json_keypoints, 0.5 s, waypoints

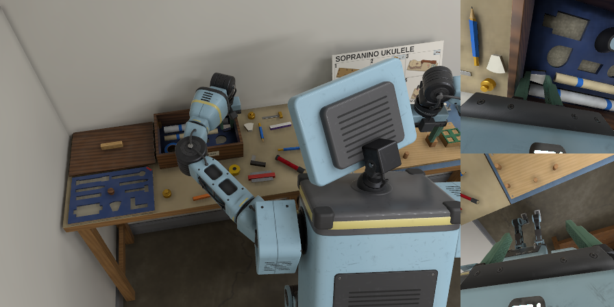R 322 -174 272, 0 0 -100, 0 -100 0, 110. L 620 366 37, 0 -3 -100, -13 99 -3, 27. Base. Camera -424 351 1183, 62 0 -79, -3 -100 -3
{"right": {"points": [321.8, -173.8, 392.1, 321.9, -108.8, 272.1, 321.8, -238.8, 272.1]}, "left": {"points": [620.3, 369.2, 156.7, 616.9, 389.1, 36.1, 623.0, 342.4, 37.4]}, "base": [0.0, 0.0, 0.000]}

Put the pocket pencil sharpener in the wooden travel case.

{"left": {"points": [620.3, 369.2, 150.3, 617.2, 386.7, 29.8, 622.7, 344.9, 31.0]}, "base": [0.0, 0.2, 0.001]}
